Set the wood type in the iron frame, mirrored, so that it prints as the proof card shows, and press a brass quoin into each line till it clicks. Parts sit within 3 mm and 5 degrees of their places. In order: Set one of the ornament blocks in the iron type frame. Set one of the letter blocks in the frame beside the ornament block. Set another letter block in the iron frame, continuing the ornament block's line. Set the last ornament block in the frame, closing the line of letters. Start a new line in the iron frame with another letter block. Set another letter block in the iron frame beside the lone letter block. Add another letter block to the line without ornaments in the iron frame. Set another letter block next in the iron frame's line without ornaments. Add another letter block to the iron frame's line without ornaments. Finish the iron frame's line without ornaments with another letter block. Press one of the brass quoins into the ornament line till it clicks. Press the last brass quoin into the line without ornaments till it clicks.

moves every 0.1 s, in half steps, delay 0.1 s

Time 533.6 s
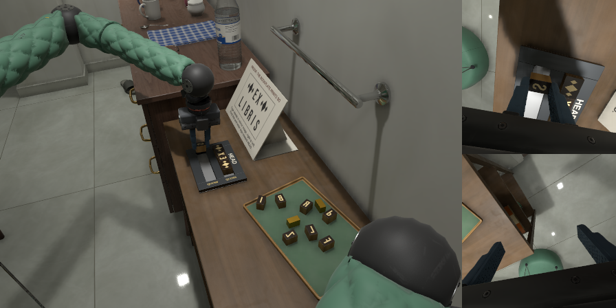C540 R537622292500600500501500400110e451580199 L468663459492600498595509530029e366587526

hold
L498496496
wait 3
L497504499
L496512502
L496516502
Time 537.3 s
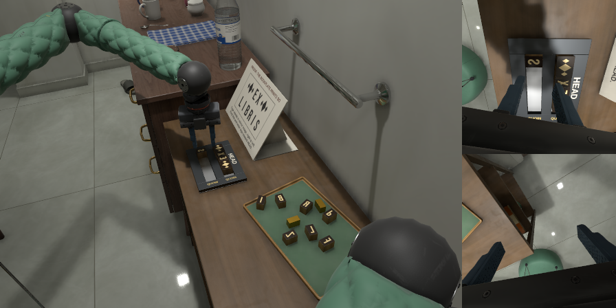C540 R537622292500600500501500400110e451580199 L473658454500600500600500502043e370586525

L555496430500586500500e597486467
L554496430500586500500
L554494430500586500500
L555496428500588500500
L555498430499586498500e592494451
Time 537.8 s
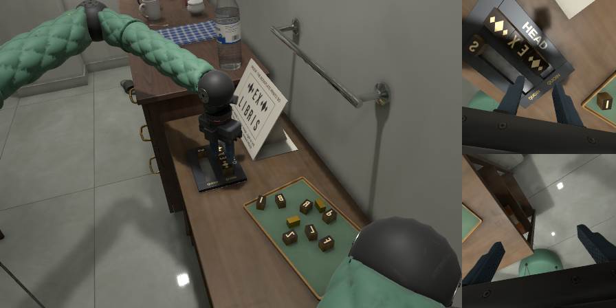C540 R537622292500600500501500400110e451580199 L488657436499600500572501431043e392583517

L555498430499588498500e591492448
L554494432500584500500e585494448
L554496430500580500500e585502444
L552496431499572498500e579502444
L544496443499554498500
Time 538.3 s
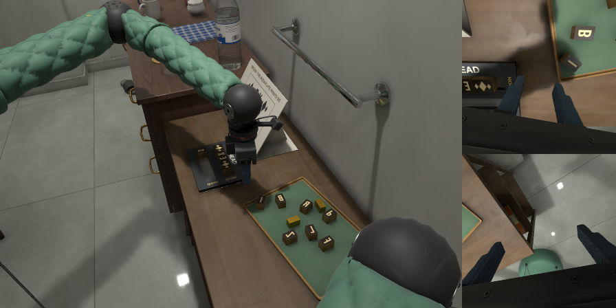C540 R537623292500600500501500400110e451580199 L503657417499600500501500400043e414581504

L534500456500536500500
L522508469500518500500
L510516483499506498500
L504518494501502497500
L499512498
